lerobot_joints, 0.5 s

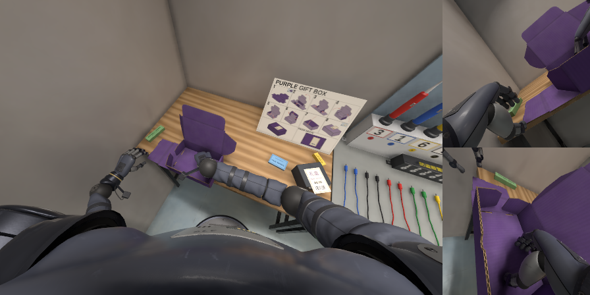R joints 29 3 -76 83 0 -63 52, 417 133 17, 0 0 -100, 88 47 0, 63, tips 15 10 125, 21 89 125, 4 88 125, -13 91 121, -28 91 109. L joints -16 18 31 75 118 -54 -106, 426 429 46, 67 -23 -71, -67 22 -71, 40, tips 15 -19 124, 21 -74 125, 4 -74 125, -13 -75 122, -28 -77 109. Torso joints 827. Base. Head 5 59. Camera 116 6 723, 52 5 -85, 9 -100 0
{"right_j1.pos": 28.8, "right_j2.pos": 2.8, "right_j3.pos": -75.9, "right_j4.pos": 83.0, "right_j5.pos": 0.4, "right_j6.pos": -63.3, "right_j7.pos": 52.0, "right_grip.pos": 66, "right_thumb_x.pos": 14.7, "right_thumb_y.pos": 10.4, "right_thumb_z.pos": 124.7, "right_index_x.pos": 20.6, "right_index_y.pos": 89.2, "right_index_z.pos": 125.2, "right_middle_x.pos": 3.7, "right_middle_y.pos": 88.2, "right_middle_z.pos": 124.8, "right_ring_x.pos": -12.5, "right_ring_y.pos": 90.6, "right_ring_z.pos": 121.2, "right_little_x.pos": -27.6, "right_little_y.pos": 90.8, "right_little_z.pos": 108.7, "left_j1.pos": -16.0, "left_j2.pos": 17.9, "left_j3.pos": 31.0, "left_j4.pos": 75.3, "left_j5.pos": 118.1, "left_j6.pos": -53.6, "left_j7.pos": -106.3, "left_grip.pos": 42, "left_thumb_x.pos": 14.6, "left_thumb_y.pos": -19.4, "left_thumb_z.pos": 124.1, "left_index_x.pos": 21.4, "left_index_y.pos": -74.3, "left_index_z.pos": 125.0, "left_middle_x.pos": 3.8, "left_middle_y.pos": -74.3, "left_middle_z.pos": 125.1, "left_ring_x.pos": -12.6, "left_ring_y.pos": -75.1, "left_ring_z.pos": 121.6, "left_little_x.pos": -27.8, "left_little_y.pos": -76.9, "left_little_z.pos": 109.3, "t1.pos": 826.6, "forward.pos": 0.0, "left.pos": 0.0, "turn_left.pos": 0.0, "pan.pos": 5.0, "tilt.pos": 58.8}

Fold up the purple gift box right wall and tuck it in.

{"right_j1.pos": 28.2, "right_j2.pos": 3.1, "right_j3.pos": -76.2, "right_j4.pos": 81.9, "right_j5.pos": 0.1, "right_j6.pos": -62.3, "right_j7.pos": 52.3, "right_grip.pos": 73, "right_thumb_x.pos": 15.3, "right_thumb_y.pos": 4.3, "right_thumb_z.pos": 124.9, "right_index_x.pos": 20.7, "right_index_y.pos": 88.9, "right_index_z.pos": 125.2, "right_middle_x.pos": 3.6, "right_middle_y.pos": 89.5, "right_middle_z.pos": 124.8, "right_ring_x.pos": -12.5, "right_ring_y.pos": 89.9, "right_ring_z.pos": 121.1, "right_little_x.pos": -27.9, "right_little_y.pos": 92.5, "right_little_z.pos": 108.6, "left_j1.pos": -19.3, "left_j2.pos": 34.6, "left_j3.pos": 15.9, "left_j4.pos": 84.8, "left_j5.pos": 107.3, "left_j6.pos": -50.0, "left_j7.pos": -67.8, "left_grip.pos": 62, "left_thumb_x.pos": 14.6, "left_thumb_y.pos": -9.0, "left_thumb_z.pos": 124.2, "left_index_x.pos": 21.4, "left_index_y.pos": -84.6, "left_index_z.pos": 125.1, "left_middle_x.pos": 3.8, "left_middle_y.pos": -84.5, "left_middle_z.pos": 125.1, "left_ring_x.pos": -12.6, "left_ring_y.pos": -85.2, "left_ring_z.pos": 121.6, "left_little_x.pos": -27.8, "left_little_y.pos": -86.4, "left_little_z.pos": 109.4, "t1.pos": 825.9, "forward.pos": 0.0, "left.pos": 0.0, "turn_left.pos": 0.0, "pan.pos": 5.0, "tilt.pos": 58.8}
